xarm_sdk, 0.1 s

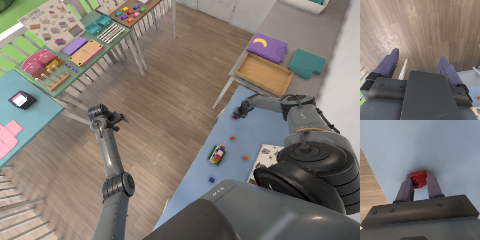R 259 -614 773, 0 0 -100, -86 -51 0, 31. L 607 188 980, 0 0 -100, 0 -100 0, 94. Base. Camera 205 -28 1731, 27 -17 -95, -53 -85 0
right.set_servo_cartesian([258.7, -614.1, 773.2, 179.8, 0.1, -59.6])
right.set_gripper_position(282)
left.set_servo_cartesian([606.8, 188.2, 979.5, 180.0, 0.0, 0.0])
left.set_gripper_position(850)
base.move(0.0, 0.0, 0.0)

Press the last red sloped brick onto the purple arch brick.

right.set_servo_cartesian([258.7, -614.1, 775.2, 179.8, 0.1, -59.6])
right.set_gripper_position(2)
base.move(-0.1, 0.0, 0.0)
